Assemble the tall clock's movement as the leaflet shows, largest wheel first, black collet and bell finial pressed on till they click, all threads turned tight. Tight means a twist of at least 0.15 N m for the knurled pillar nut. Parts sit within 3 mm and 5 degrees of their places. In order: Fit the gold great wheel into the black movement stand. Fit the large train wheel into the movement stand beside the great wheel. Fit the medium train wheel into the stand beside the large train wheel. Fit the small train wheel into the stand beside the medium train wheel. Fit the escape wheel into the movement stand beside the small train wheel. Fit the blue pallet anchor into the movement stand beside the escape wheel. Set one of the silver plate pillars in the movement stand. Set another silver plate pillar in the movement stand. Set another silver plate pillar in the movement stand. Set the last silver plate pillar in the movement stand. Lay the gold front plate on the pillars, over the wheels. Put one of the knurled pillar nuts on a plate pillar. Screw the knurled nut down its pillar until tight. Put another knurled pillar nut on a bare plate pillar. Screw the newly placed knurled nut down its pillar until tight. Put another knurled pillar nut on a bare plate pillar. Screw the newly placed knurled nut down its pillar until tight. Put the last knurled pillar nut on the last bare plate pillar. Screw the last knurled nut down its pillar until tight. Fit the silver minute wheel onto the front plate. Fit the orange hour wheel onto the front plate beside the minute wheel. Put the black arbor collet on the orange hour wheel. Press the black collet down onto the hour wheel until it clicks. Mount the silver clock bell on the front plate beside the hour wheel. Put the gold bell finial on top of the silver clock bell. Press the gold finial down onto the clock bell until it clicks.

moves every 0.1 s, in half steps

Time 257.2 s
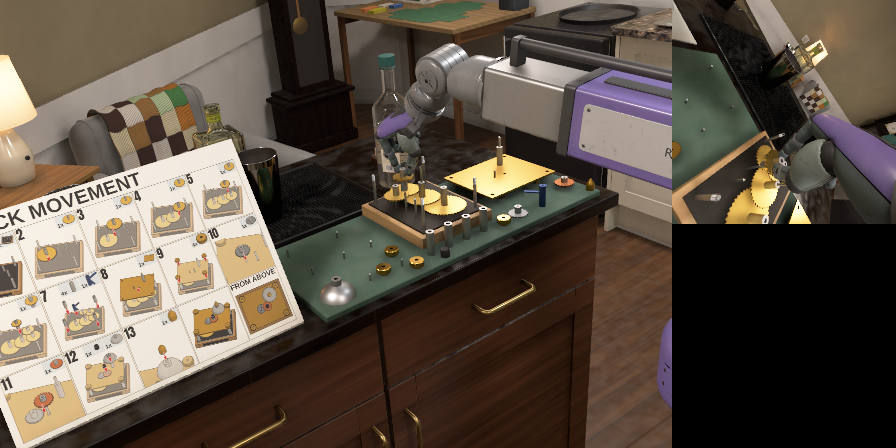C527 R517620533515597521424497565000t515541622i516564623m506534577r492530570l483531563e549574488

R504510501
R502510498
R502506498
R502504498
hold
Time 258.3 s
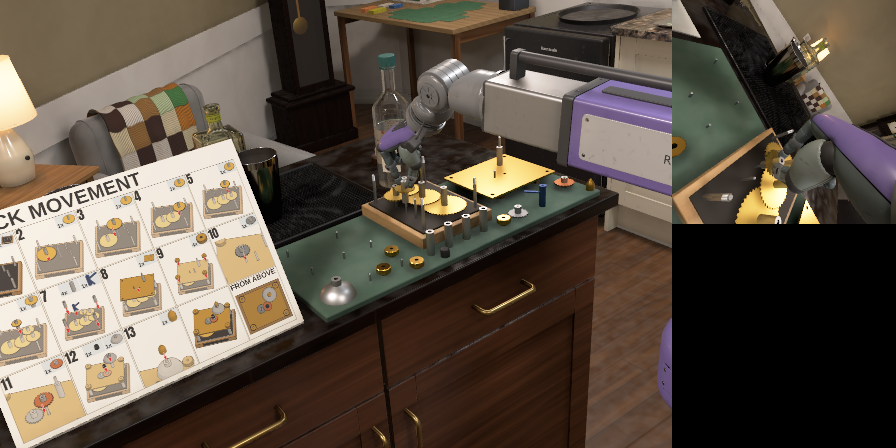C527 R517627533515597521424497565000t515541622i516564623m506534577r492530570l483531563e550579488

R502536498
R502522498
Rt502506498i500497500r499500500
R502500498
hold
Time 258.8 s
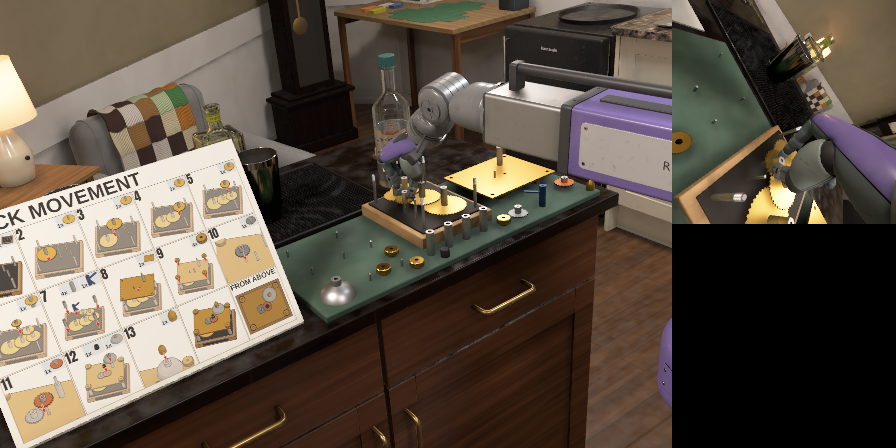C527 R517631533515597521424497565000t516541622i516564623m506534578r492530570l482531563e550583488

hold
R502498500t501503499i500499500
Rt500499500i501500500l500500499
Ri500501500l500500499
Rt500499500l501500500
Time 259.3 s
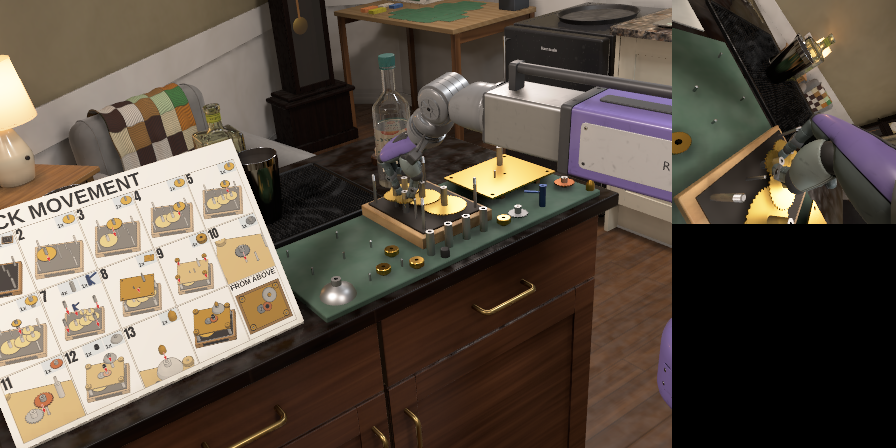C527 R517631533515597521424497565000t515540622i516565623m506534578r491530570l482531562e549583488

Rt500499500i499501500l501500501
Rt500499500i499502500
Rt500494500i500505500r500500501l500500501
Rt500488499i500504500m500501503r500501503l500500504
Rt500489500i500502500l500501506
Rt500494500i500499500m500501503r500501503l500501506
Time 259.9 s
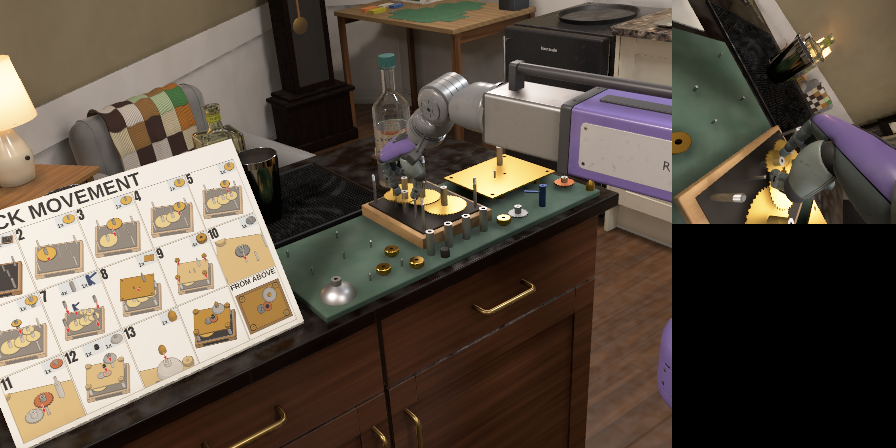C527 R517631533515597521424497565007t515530622i516569623m506535580r491530573l482531566e549583488

Rt500499500m500501503r500501503
Ri500498500m500501503
Ri500498500m500501505r500500502l501501502
hold
hold
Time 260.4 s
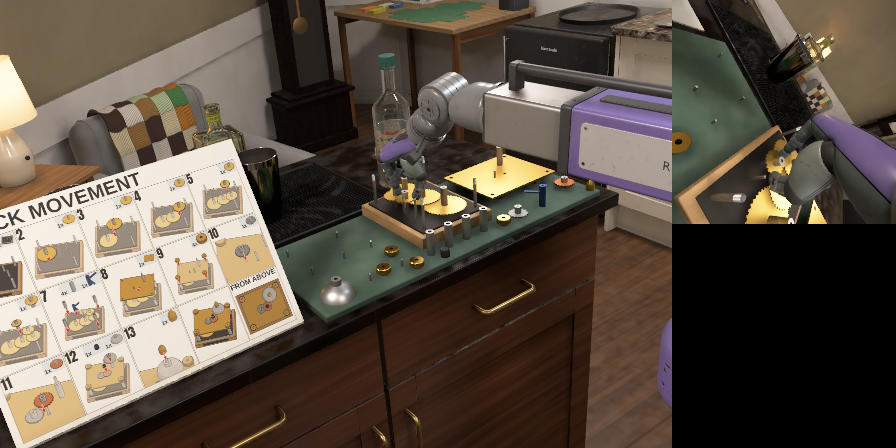C527 R517631533515597521424497565008t515529622i516567623m506536586r491531578l482532570e549583488

R502476498
R508456499498498500500t499499500i499501500
R538450502496492501500
R574458506491486505500t500499500
R604474509489480506500
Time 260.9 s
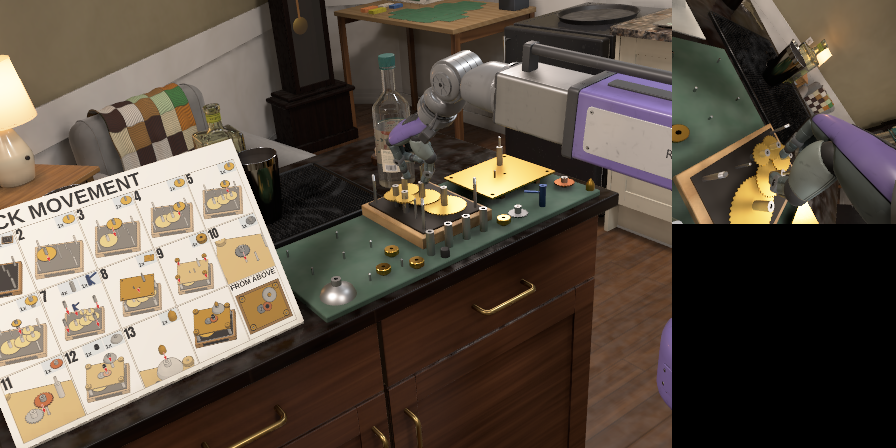C527 R523623533513597519421498561009t515528622i515567623m506536586r491531578l482532570e557576490

R618490511489476508500
R622498512487476508500
R622498512487476506500
R622498512485476504500
R622500512485476504500
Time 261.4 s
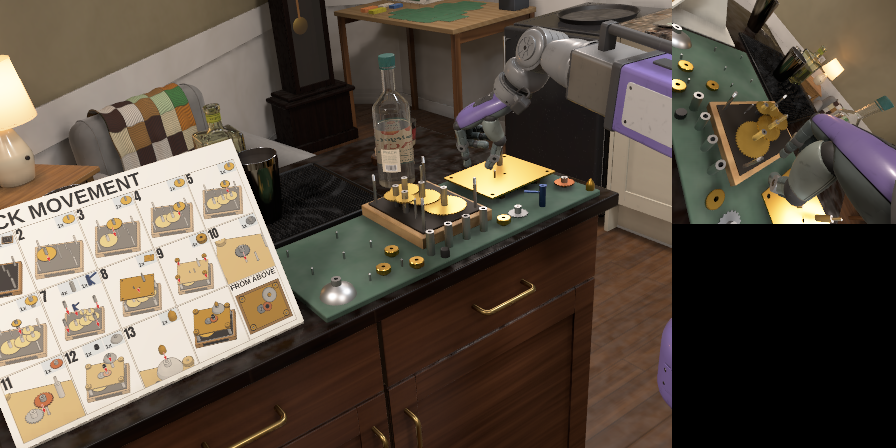C527 R552622536504599510410499544009t515528622i515567623m506536586r491531578l482532570e587574499

R614508511485478504500
R604516509487480504500
R586526508489484502500
R568532505492490501500
R544530503494494499500
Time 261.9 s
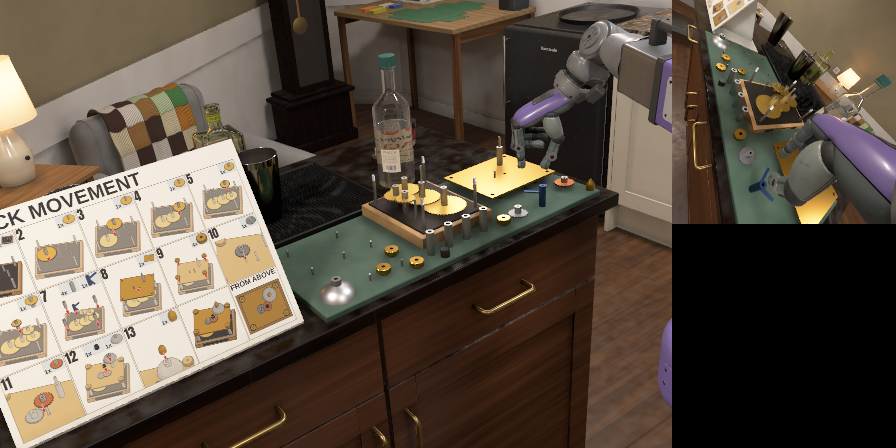C527 R576627538499600501404499529009t515528622i515567623m506536586r491531578l482532570e608578508

R528524503
R516516501498498500500
R510508500
R506502499
R504502499
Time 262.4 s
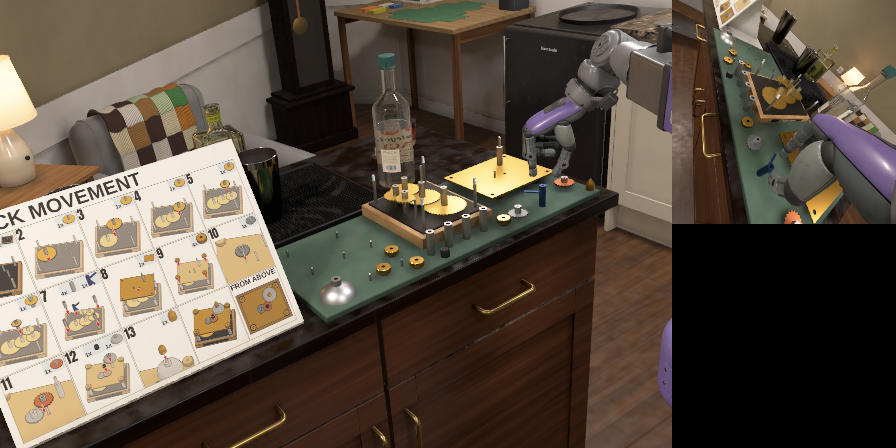C527 R580631538499600499404500527009t515528622i515567623m506536586r491531578l482532570e612582509

hold
hold
hold
R502512498500498498500
R502526498
R500530498
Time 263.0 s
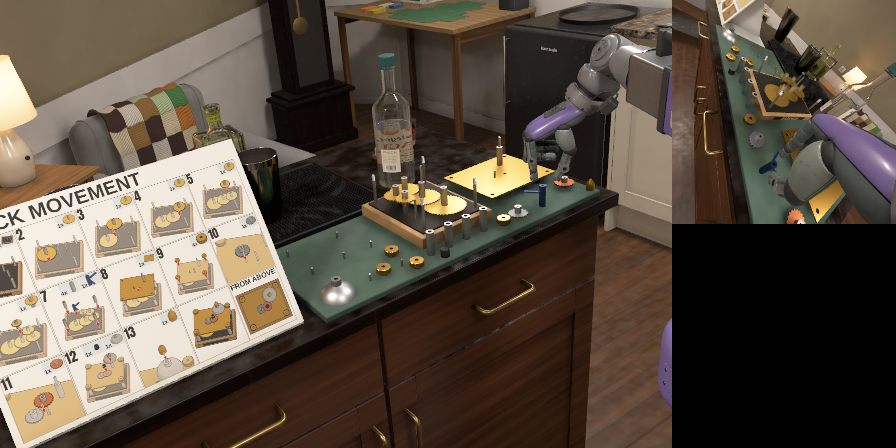C527 R580634538501600500404501527009t515528622i515567623m506536586r491531578l482532570e612584510

R500522498
R502512498
R502508498
hold
hold
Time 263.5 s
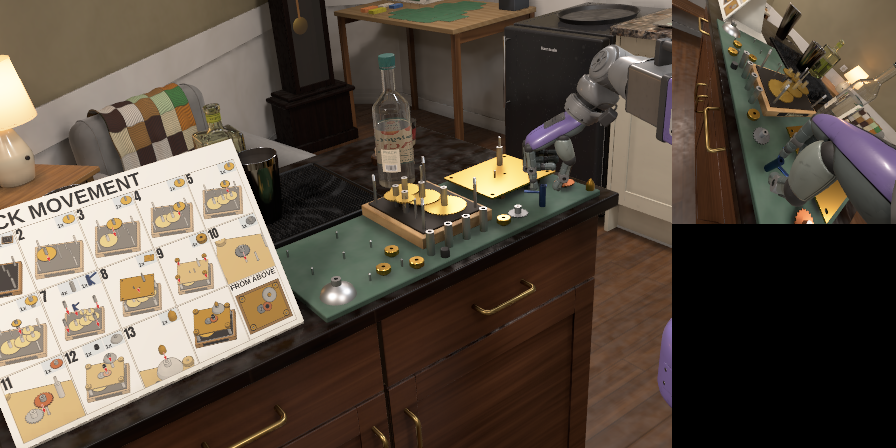C527 R580637538501600500404501527009t515528622i515567623m506536586r491531578l482532570e612587509

hold
R502500500
hold
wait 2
Rt500503500i501496499
Rt500505500i501494499
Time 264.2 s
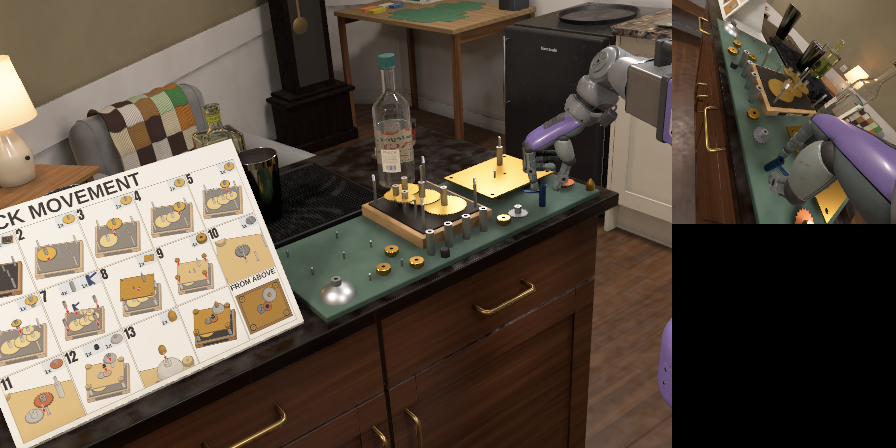C527 R580638538501600500404501527006t515529622i516565622m506536586r491531578l482532570e612587510

Ri501497499
Rt500504500i500502500
Rt500504500i499503501
Rt500504500i499503501
Rt500504500i500507500
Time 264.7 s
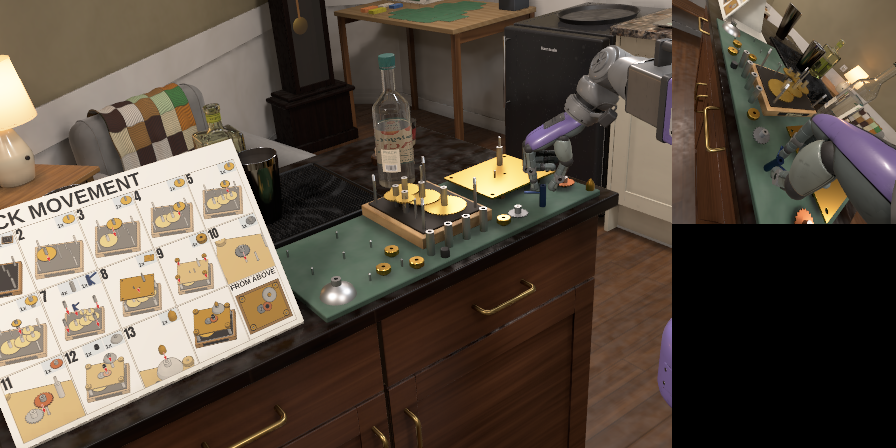C527 R580638538501600500404501527000t515536622i515566623m506536586r491531578l482532570e612587510

Rt500503500i500506500
Rt500503500
Rt500503500i500503500
Rt500503500i500503500
Rt500503500
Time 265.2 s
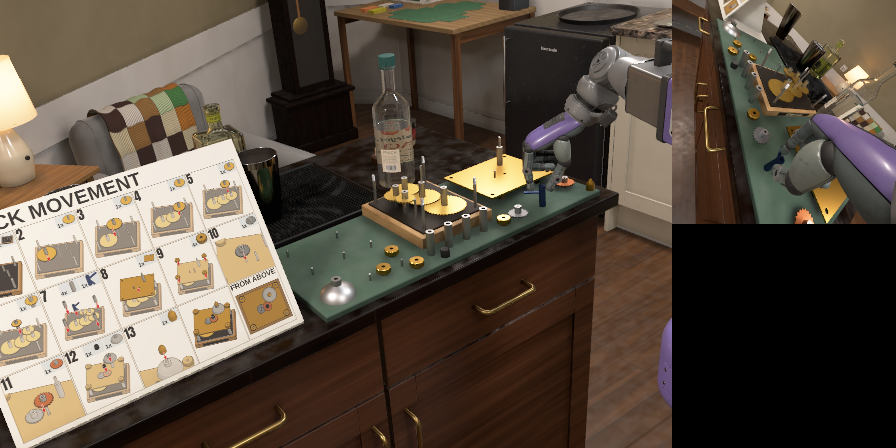C527 R580638538501600500404501527000t516540622i515573623m506537587r491531578l482532570e612587510

Rt499503500i499502500
Rt499504500i499502500
Rt500502499i500502500
Rt500504498i500496500m500499498r500500498l500500499
Rt499501499i500501500m500499500r499500500l500500501
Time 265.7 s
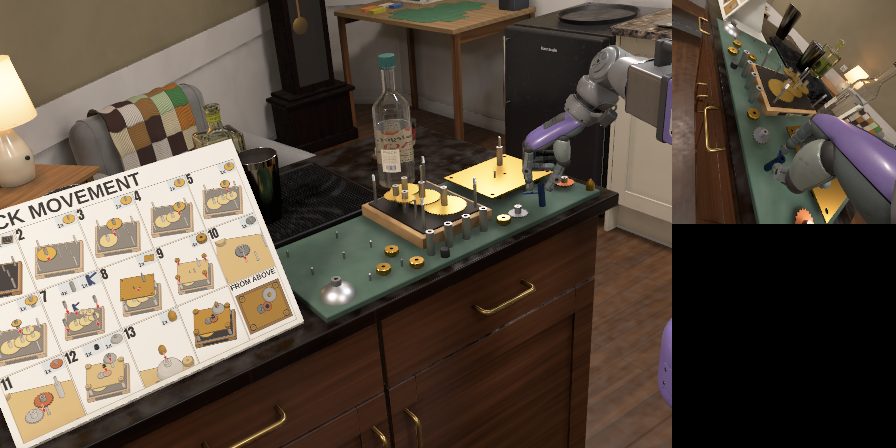C527 R580638538501600500404501527000t516541622i515573623m506537586r491531577l482532569e612587510

Rt499503500i500498500r500500501
Rt499502500i500497500r500500501
Rt500503500i500497500
Ri500497500r500500499
Ri500497500
hold
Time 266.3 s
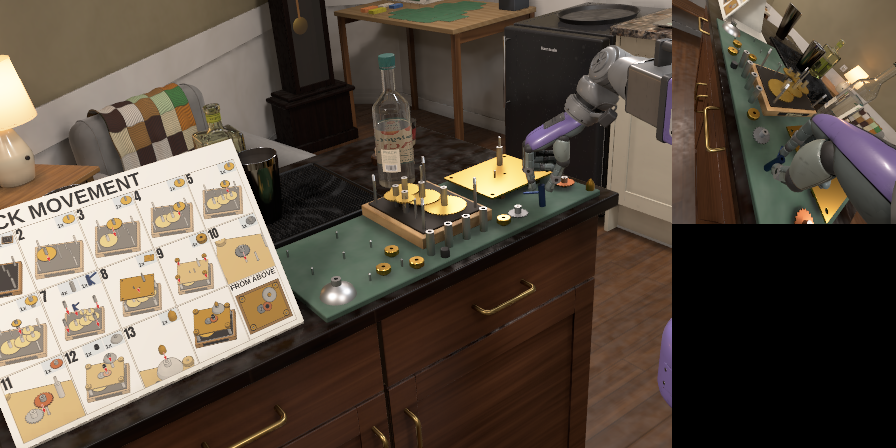C527 R580638538501600500404501527000t516540623i515569623m506537587r491531578l482532571e612587510

Ri500497500
Ri500497500
Ri500497500
Rt499504499i500496500
Ri500495499
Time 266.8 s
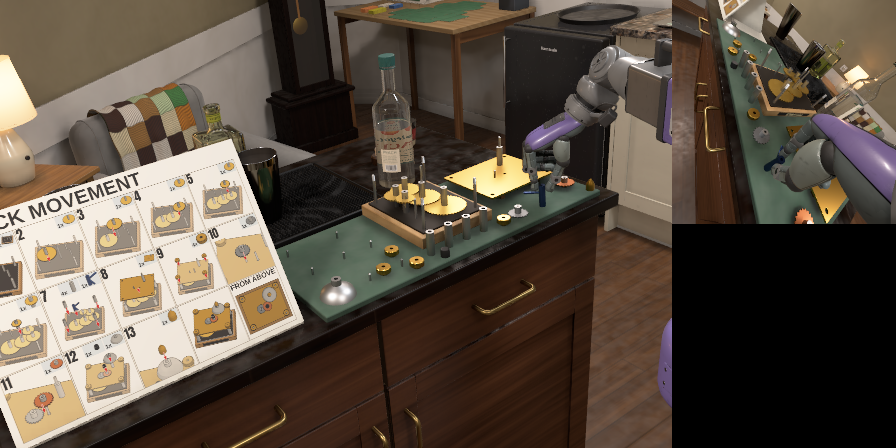C527 R580638538501600500404501527000t516540623i515565623m506537587r491531578l482532571e612587510

Rt500502499i501495499
Rt500507497i500497500m500499499r500500499l501500500
Rt500508496m500498496r500499496l501500497
hold
Rt500506498i501496500m500498496r500499496l501499497
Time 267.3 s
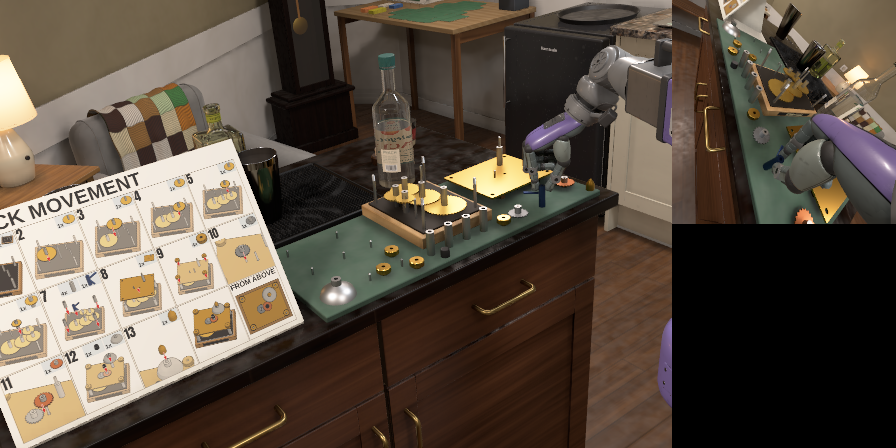C527 R580638538501600500404501527000t516542621i516563622m506536585r491531575l482532568e612587510

Rm500498496r500499496l501500497
Ri500498500m500498496r500499496l501500497
Rt499505499i500498500m501498496r500499496
Rt499500500i500497499m500500503r500501505l500501506
R500494498t499501500i501495499m500500503
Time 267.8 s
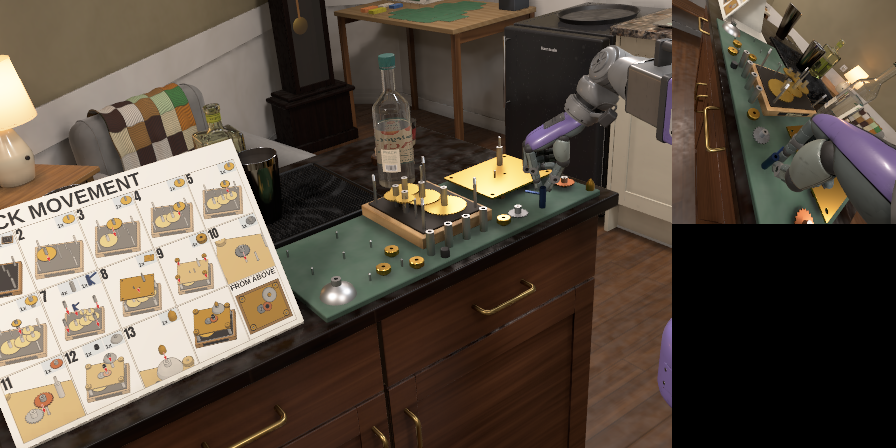C527 R580638538501600500404501527000t516542622i516558621m506536585r492530575l482532567e612587510

R500476498i500497499
R500456498i500499500
R496444497i501497499
R487438496t499502499i500498500
R477446494500498500500t500507497i501495498m500499499r500500498l501500499
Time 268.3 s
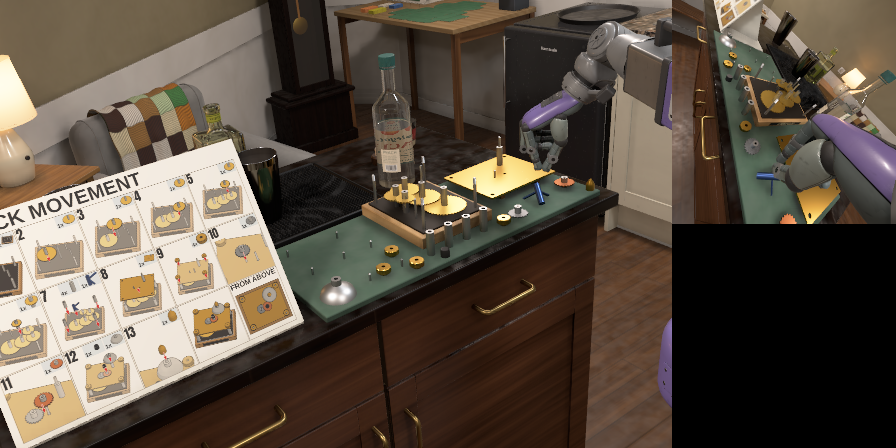C527 R578626538501600500404501527000t516542622i517555621m506536586r492531578l482532570e610579509

R483468495t500509496i501493498m501498496r500499496l501499496
Rr500499496l502499496
R502498498m500498496r500499496l502499496
Rt499505498i500497499m500499497r500499497l501500497
R508502501t499502499i500501500l501500499
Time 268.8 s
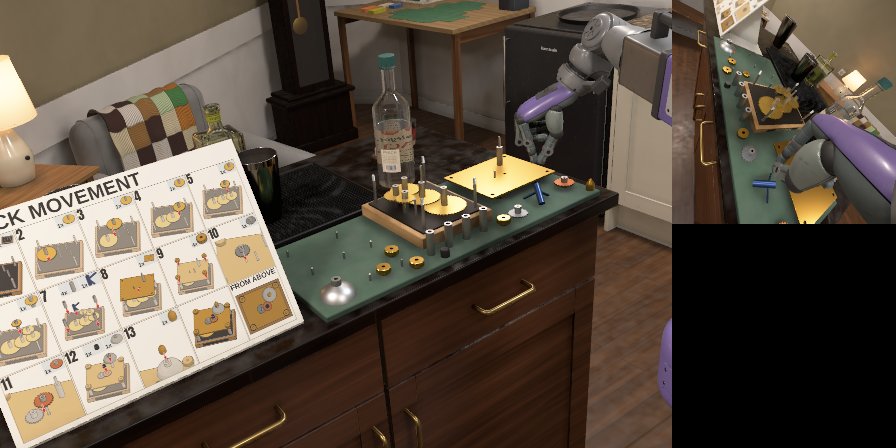C527 R576623537501600500403501526000t516542622i517553620m506536583r492530573l483531564e608575509

R516506503t499494500i499507502m500499500r500500501l500501502
R520518503t499488500i498512502m500500502r500501503l500500504
R516530501500502500500t499487500i498511502l500500504
R510530502i499507501m500501503r499501503l500500502
R506520501l500501502
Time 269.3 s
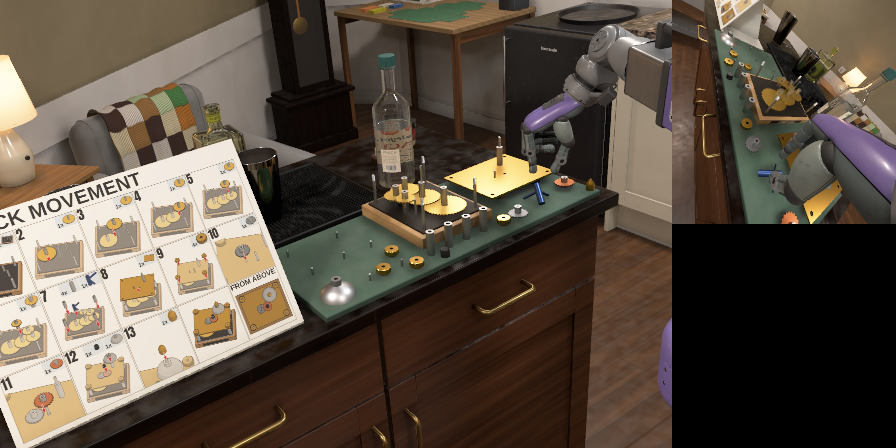C527 R579629538501600499404501527008t515529622i515566623m506536586r491531577l483531568e611580510

R504512499502500502500
Rl500501502
R502502498
Rl500501502
hold
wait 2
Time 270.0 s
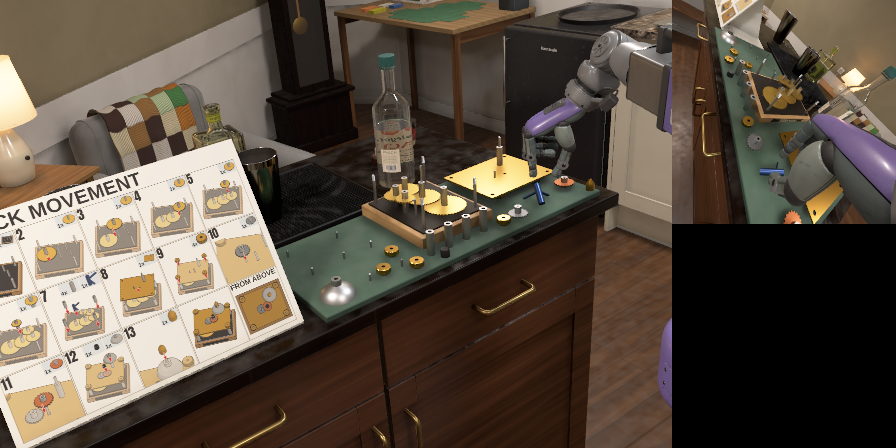C527 R580631538500600500404500527009t515528622i515567623m506536586r491531579l482532570e612582509

R501502506491504494500t500501500
R500504514480506489500
R496508522472508485500
R496508526468508485500
R496510526464510484500
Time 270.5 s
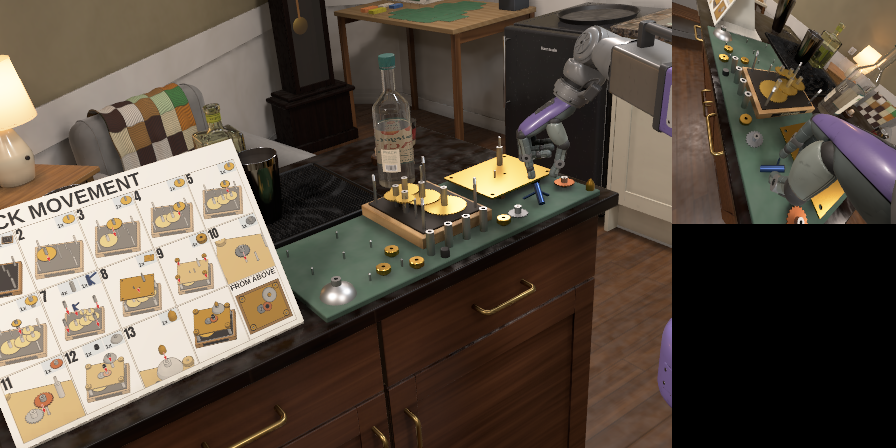C527 R579633541508598483406513530008t515529622i515567623m506536586r491531579l482532570e607581520

R496510526464510484500
R496510524466510482500
R496510524466510482500
R498510524466508484500
R498510522468508485500
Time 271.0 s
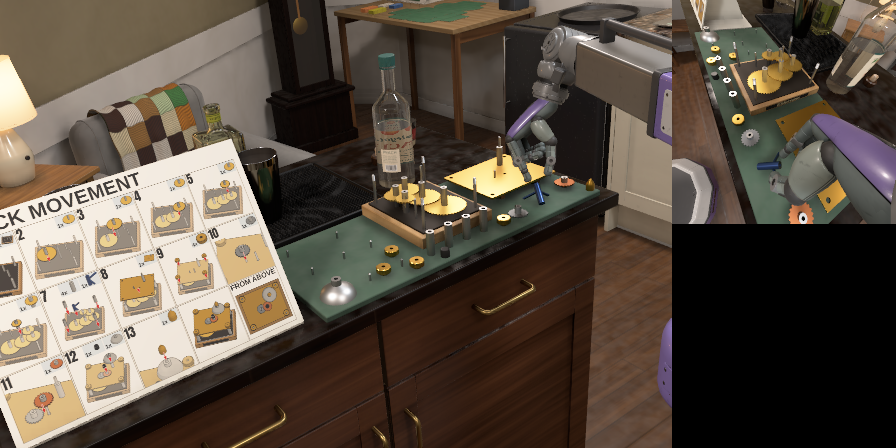C527 R578635547519586453412536531008t515529622i515567623m506536586r491531579l482532570e600584540

R499508518476506488500
R498504512483506491500
R499502504490502496500
R502500500494502497500
R502498500
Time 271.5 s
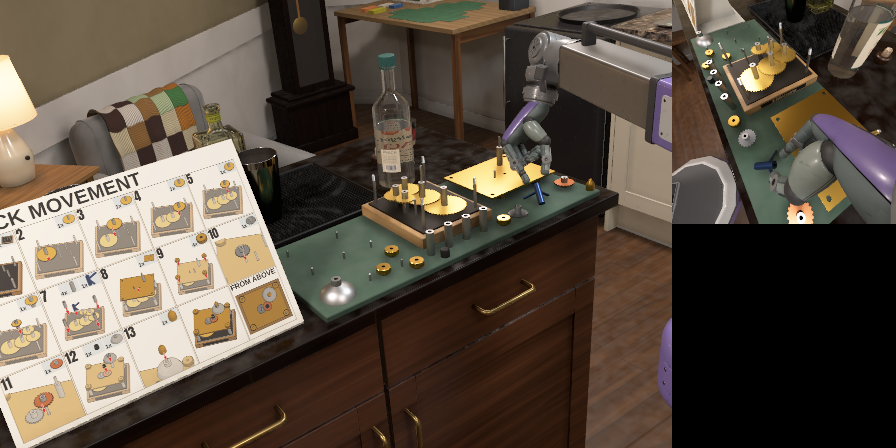C527 R578636549523577440416547528008t515529622i515567623m506536586r491531579l482532570e597586549

R502498500
hold
hold
hold
R503506492
R505514485500498502500
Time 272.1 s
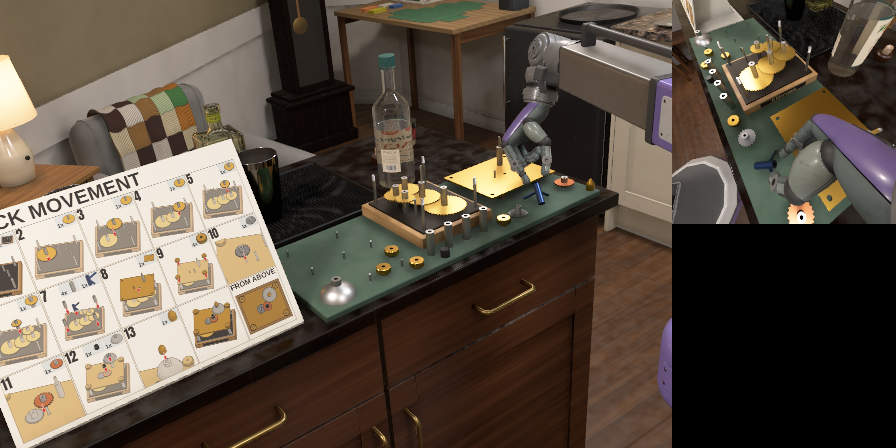C527 R578638549523577440416547528008t515529622i515567623m506536586r491531579l482532570e597587550

R505518483
R504514487500498502500
R504508490
R503504492
hold
